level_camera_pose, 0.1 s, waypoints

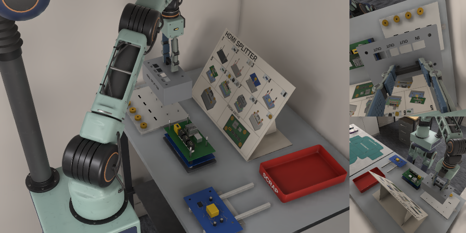R -18 900 1380, 0 100 0, -44 1 90, 55. Base. Camera 1970, 0 64 77, 100 0 0
R495725595500600500456501590055 B500500500

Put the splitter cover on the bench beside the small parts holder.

R492730604500600501455500589046
